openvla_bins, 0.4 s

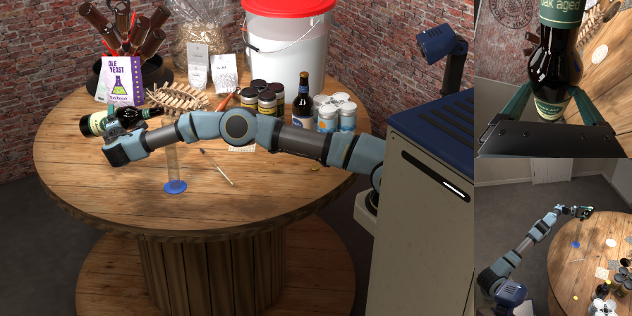R -372 -121 1828, -19 -43 88, 32 82 47, 73. Camera 1136, -4 -83 -56

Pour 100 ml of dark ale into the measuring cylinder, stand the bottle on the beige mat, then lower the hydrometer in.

126 119 123 133 116 146 200
